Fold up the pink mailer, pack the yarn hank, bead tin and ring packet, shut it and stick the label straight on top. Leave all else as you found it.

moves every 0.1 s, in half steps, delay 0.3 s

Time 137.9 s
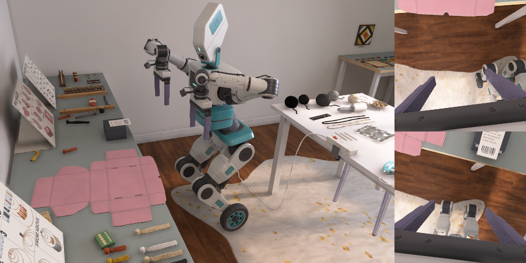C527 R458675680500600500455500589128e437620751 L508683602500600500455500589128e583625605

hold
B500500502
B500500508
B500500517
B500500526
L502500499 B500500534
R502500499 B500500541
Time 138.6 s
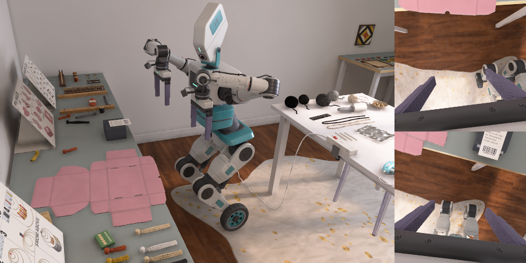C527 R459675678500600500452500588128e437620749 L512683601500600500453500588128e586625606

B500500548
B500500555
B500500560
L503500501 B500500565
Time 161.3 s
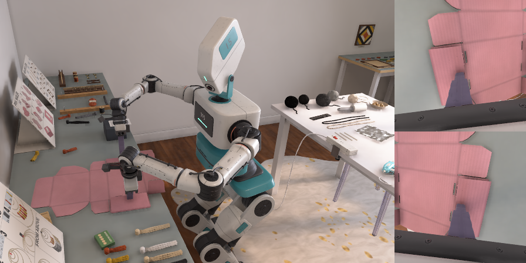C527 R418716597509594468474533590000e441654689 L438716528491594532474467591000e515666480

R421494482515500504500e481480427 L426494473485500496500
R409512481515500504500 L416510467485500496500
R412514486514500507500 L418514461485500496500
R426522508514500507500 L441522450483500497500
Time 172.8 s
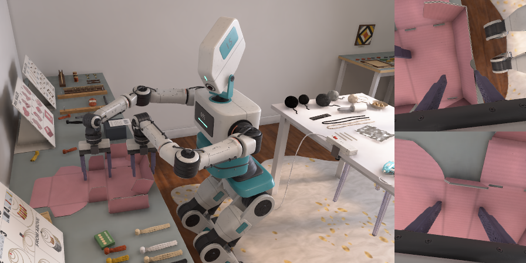C527 R396726565504599486596500528095e437652635 L449715560497599514596499528052e499661494

L496518497505500502488
L497512499503500501500e505500496
R500516500 L503512501
R500502500 L503514501
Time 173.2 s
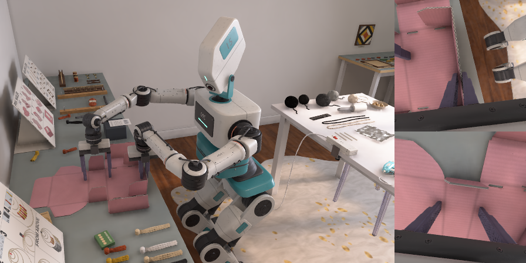C527 R396726565504599486596500528095e437652635 L449719560493597524596501528004e503666489

R498488505502498499500
R488476535509498500500
R475470565515498499500 L504516500
R470474578518500500500 L504518500
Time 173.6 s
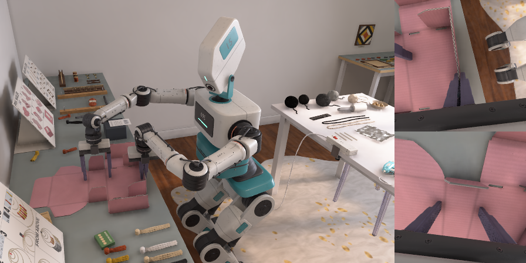C527 R396725565504599487596499528095e437652635 L448719560492597524596501528003e504665489

R472478573518500500500
R484488545 L504520500
hold
R498500501502500499500
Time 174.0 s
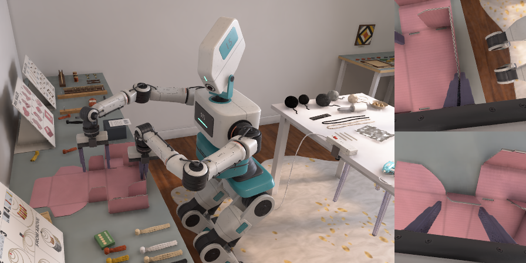C527 R391719581504600499596496528095e436648639 L448719560492597524596502528003e504665489

R499502498
hold
hold
hold
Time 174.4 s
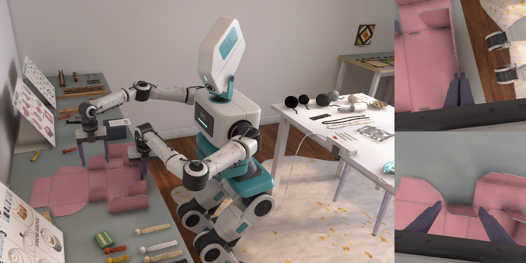C527 R390718583504600501596496528095e436648639 L448719560491597524596502528003e504665489

hold
R498502496
hold
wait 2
R508502503
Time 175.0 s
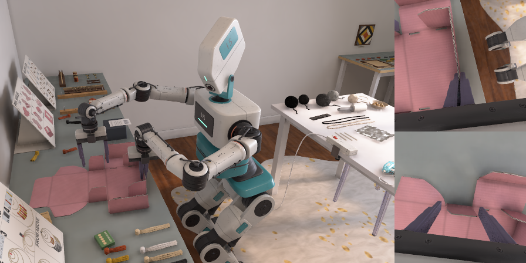C527 R390718582504600501596496528095e436648638 L448719560491597524596502528003e504665489

R517502508
R517502508
R513500505
R513492505
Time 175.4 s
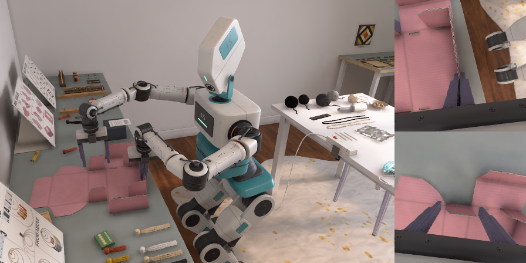C527 R392718583504600501596496528095e436647641 L448719560491597524596502528003e504665489

R518482505
R525476506
R530474508 L502520499
R536476512 L500520500501496497500
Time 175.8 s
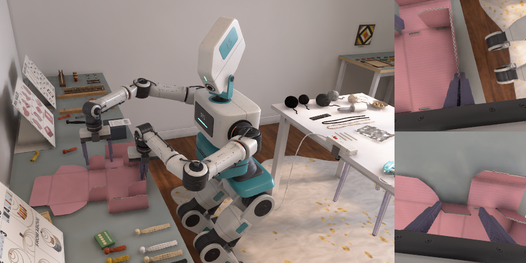C527 R395716584503600501596497528096e435645646 L448719560492597524596501527003e504665489

R541478512
R548484513e504478527 L499520498
R553490515
R553496515
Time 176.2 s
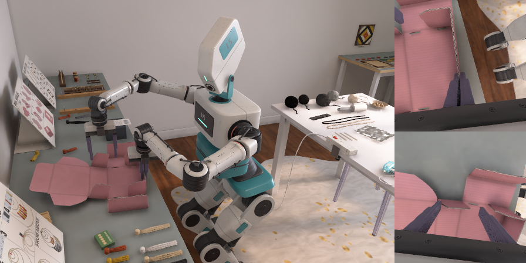C527 R401709586502600500596498528097e436640652 L449719560493597525597500526003e504666489

R552502516503500492500
R550510516
R547514515504500489500
R544518513
